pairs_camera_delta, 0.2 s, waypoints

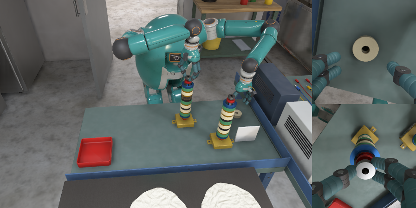R 151 -131 1124, 0 77 64, 76 41 -50, 19, tips 0 -18 144, 12 18 146, -12 18 146. L 453 -6 1301, 1 77 64, -94 23 -26, 68, tips 0 43 145, 12 -42 147, -12 -42 147. Base. Camera 913, -1 -77 -64

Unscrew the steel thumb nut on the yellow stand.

R: position x=+0 y=-1 z=-1 rotation rx=+0.4 ry=-8.8 rz=-7.4 grip=-19 thumb thumb_x=+0 thumb_y=+12 thumb_z=-4 index index_x=+0 index_y=-10 index_z=-4 middle middle_x=+0 middle_y=-10 middle_z=-4 | L: position x=-1 y=-1 z=-1 rotation rx=+0.0 ry=+0.4 rz=+0.3 grip=+1 thumb thumb_x=+0 thumb_y=+0 thumb_z=+0 index index_x=+0 index_y=+0 index_z=+0 middle middle_x=+0 middle_y=+0 middle_z=+0 | base forward=+0 left=+0 turn_left=+0.0
